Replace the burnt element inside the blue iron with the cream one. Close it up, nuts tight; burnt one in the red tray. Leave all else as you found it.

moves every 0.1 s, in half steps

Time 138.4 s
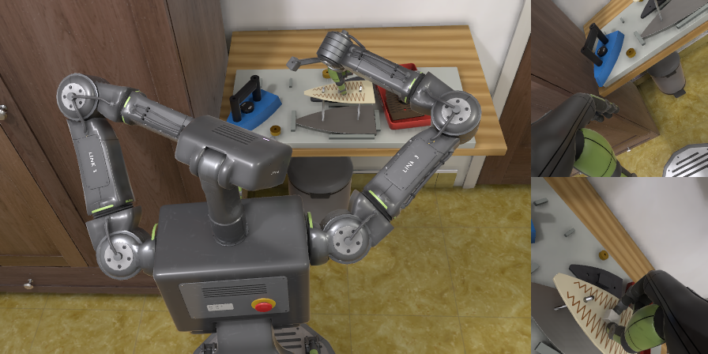C550 R535731516523597499503500600004t516534624i516560625m507545563r490543556l478542551e581691444 L470735446501599488506488401096t515512623i521394624m504394625r487393622l472396602e399675453

R499540499
R500562497
R500576497
R497576497e507524507
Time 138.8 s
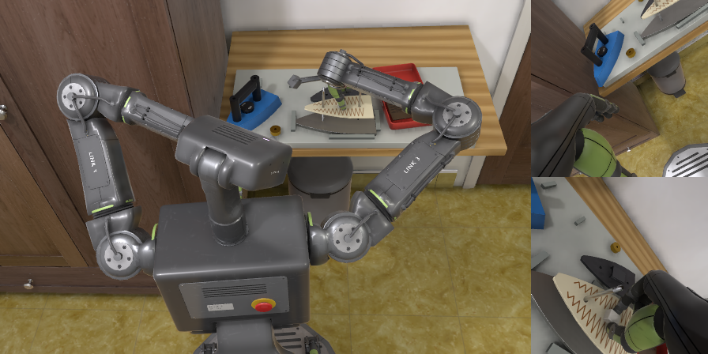C550 R535743516524597499503501600004t516534624i516560625m507545563r490543556l478542551e583696445 L470735446501599488506488401096t515512623i521394624m504394625r487393622l472396602e399675453

R497566497e504518507
R497546497
R497528497t502507498i501492497
R499512499t500502499i500497499
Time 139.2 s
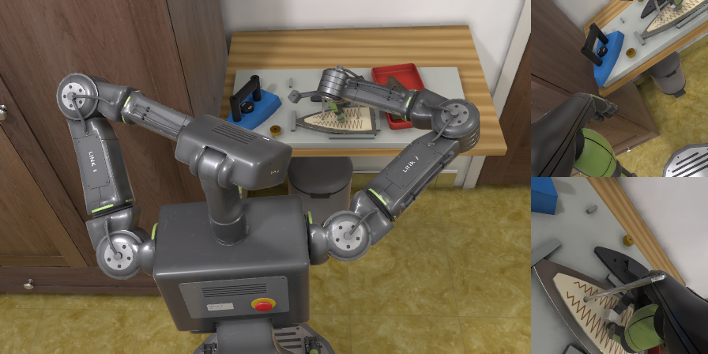C550 R535755516524597499503501600004t516534624i516560625m507545563r490543556l478542551e584700447 L470735446501599488506488401096t515512623i521394624m504394625r487393622l472396602e399675453

Rt500499500i500501500
Rt500497500i500504500
Rt500496500i500504500
Rt500497500
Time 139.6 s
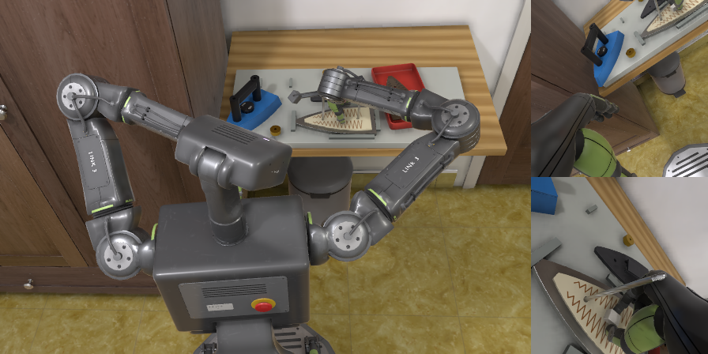C550 R535755516523597499503500600009t516530624i516562625m507545563r490543556l478542551e584700447 L470735445501599488506488401096t515512623i521394624m504394625r487393622l472396602e399675453

Rt500499500
Ri499503501
hold
Ri500503501
Ri500503501
hold
R499496499t500495500i500509500m500500502r500499502l500499501
